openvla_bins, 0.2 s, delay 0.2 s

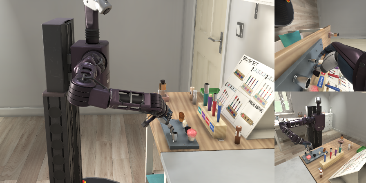R 134 140 1396, 61 68 40, -25 -32 92, 17, tips 12 19 104, 13 60 105, 5 37 63, -8 34 55, -18 33 50. Base. Camera 637, 1 -95 -32

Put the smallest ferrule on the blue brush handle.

129 131 129 128 128 128 53 128 128 128 128 128 128 128 128 128 128 128 128 128 128 128 128 128 128
